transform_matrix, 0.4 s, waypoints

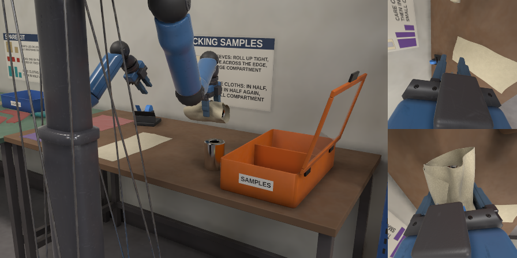R 610 -41 182, 12 -1 -99, -99 0 -12, 82. L 449 191 282, 67 0 -74, -74 0 -67, 30. Base. Camera -819 -892 560, 80 53 -27, 55 -83 0
right matrix: -0.004 -0.993 0.122 0.610 -1.000 0.003 -0.005 -0.041 0.005 -0.122 -0.993 0.182; gripper: 0.082
left matrix: 0.002 -0.743 0.670 0.449 -1.000 0.001 0.004 0.191 -0.003 -0.670 -0.743 0.282; gripper: 0.030
base: 0.000 0.000 0.000

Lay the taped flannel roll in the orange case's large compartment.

right matrix: -0.005 -0.992 0.124 0.609 -1.000 0.004 -0.002 -0.042 0.001 -0.124 -0.992 0.186; gripper: 0.072
left matrix: 0.002 -0.742 0.671 0.447 -1.000 0.001 0.004 0.191 -0.004 -0.671 -0.742 0.283
base: -0.006 -0.016 0.000
